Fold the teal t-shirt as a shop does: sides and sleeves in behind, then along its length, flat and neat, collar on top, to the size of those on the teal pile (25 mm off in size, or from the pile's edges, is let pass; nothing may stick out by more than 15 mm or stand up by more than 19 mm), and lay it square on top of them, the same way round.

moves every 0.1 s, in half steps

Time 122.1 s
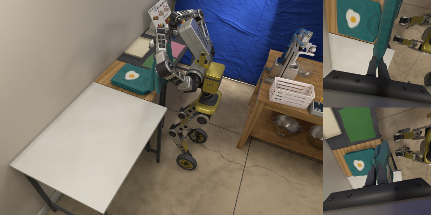C547 R522751659487599506590514458006e577717705 L496752603488599506590514459007e510716531

R497528492 L497528492
R494532492499500499500 L493532493500502500500
R491536495 L491534495
R489536498499500499500 L489536498499500499500e494508495
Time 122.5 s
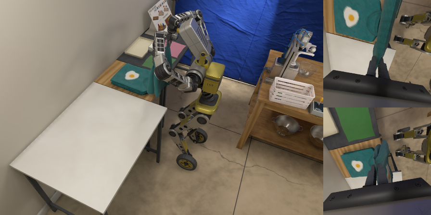C547 R520759657488599506590513458006e575719706 L495759602488599506590514458007e508719528

R489530500499500499500 L487532499
R486524503 L486524503500500497500
R482516505500500497500e491502497 L482516505500500497500
R478510509500500497500 L478510509498500496500
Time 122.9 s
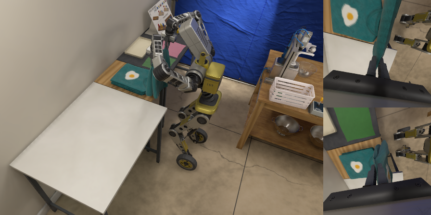C547 R517763658490599505590511458006e573720706 L491763603490599505590512458007e506720529

R472506512499500499500 L471506514
R468506517497500497500 L465504517499500499500
R461506518 L462504517499500499500
R458504518500500497500 L461504518498500496500
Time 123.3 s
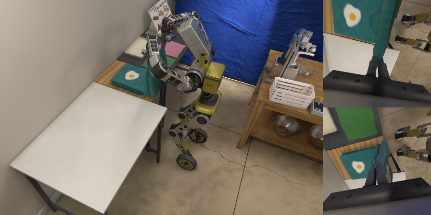C547 R510765661492600504590509458006e569722706 L484764606492600504590509458007e503721533

R458504518500500497500 L458504518
R461506518497500497500 L460506517499500499500
R464508518 L462508517499500499500e491500527
R465508517500500497500 L465508517500500497500
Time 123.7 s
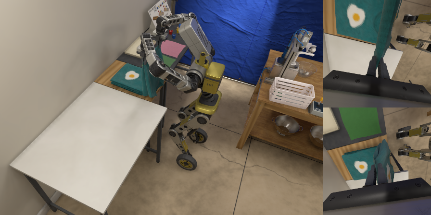C547 R501766665494600503590507458006e564725704 L475766610494600503590507458007e500722539

R468508514500500497500 L467508515500500497500
R468510514 L468510514
R469512515499500499500 L471512514499500499500
R469512515 L471512514
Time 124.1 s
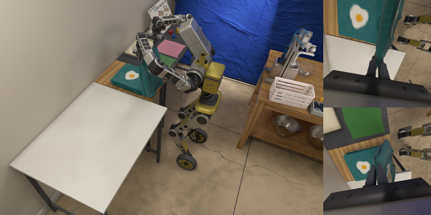C547 R495768668496600502590505457006e559727702 L469768613496600502590505457007e498723544

R469514512499500499500 L469514512499500499500
R472514512 L471514514
R472514512500500497500 L474516514500498497500
R474514514e483506486 L475514512
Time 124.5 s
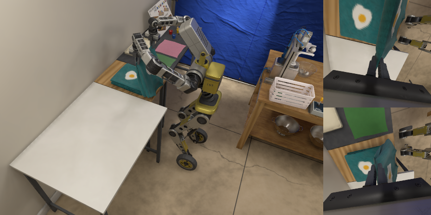C547 R489771671498600501590503457006e555729701 L463771616497600502591503458007e495726549

R475516512e484506488 L473514511499500499500
R476514511499500499500e484508491 L476514511
R479514511 L478514512499500499500
R479514511 L478514509
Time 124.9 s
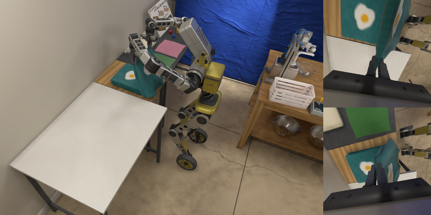C547 R484775673499600501590502457006e551731698 L458774618499600500591502458007e493728554

R480514509 L480516509
R480514509499500499500 L482514508501500499500
R482512508 L483512509
R485512508 L483510509499500499500
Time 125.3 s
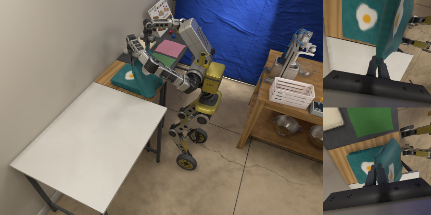C547 R480777675499600500590500457006e548734697 L454777620499600501591501458007e492730558

R486510506 L486510506
R487510505501500499500 L489510506
R492506503 L492506503
hold
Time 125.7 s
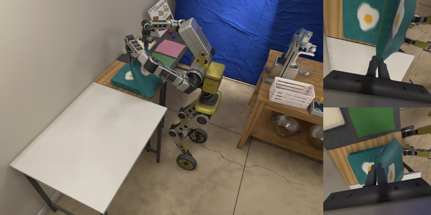C547 R477779676500600500590500457006e546735695 L451779621500600500591500458007e491732560

hold
hold
R500500500 L500500500
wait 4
R503500500 L501500499 B501500500
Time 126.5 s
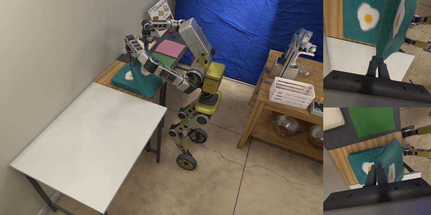C547 R478779676500600500590500457006e546735695 L452779621500600500591500458007e491732560

R506500497 L506500497 B503500500
R510498495 L510500495 B505500500
R514498494 L514500494 B508500500
R515500492 L517498494 B509500500
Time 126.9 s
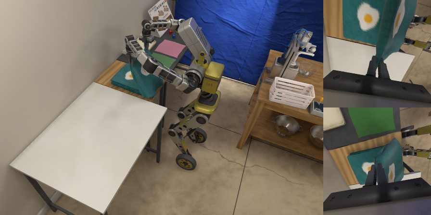C547 R478779676500600501590500457006e546735698 L452779621499600500591501458007e489731559

R517502491 L517498494 B510500500
R517500494 L515500492 B509500500
R514498494 L515500492e505492489 B508500500
R511500494 L513500495e505492491 B506500500
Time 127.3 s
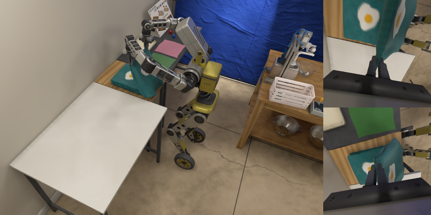C547 R477779676500600501590500457006e544734701 L451779621499600500591500457007e486730558

R508498497 L508498497e503496494 B504500500
R504498498 Le501498499
hold
hold
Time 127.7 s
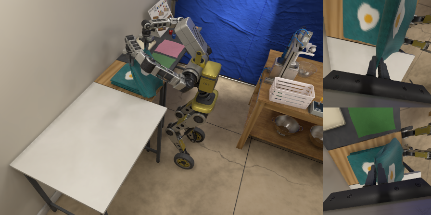C547 R478779676500600500590500457006e544734702 L452779621500600500591500458007e486730557

hold
hold
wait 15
R494504503 L494504503
R487510505499500501500 L487510505
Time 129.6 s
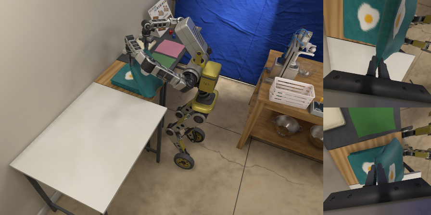C547 R477780676500600500590500457006e544734702 L451780621500600500591500457007e486730558

R482514508500500503500 L482514508501500501500
R480514509 L480514509
R480514509503500503500 L480514509502500504500
R480516509502500504500 L480516509502500504500
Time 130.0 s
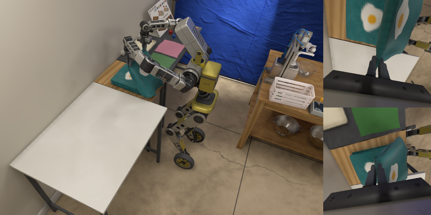C547 R473783678498600501590502457006e542736701 L447783623498600501590503457007e485732560

R478518509502500504500 L478518509502500504500
R476520511502500504500 L476520511502500504500
R475522512502500504500 L475522512502500504500
R474522514502500504500 L475522512502500504500
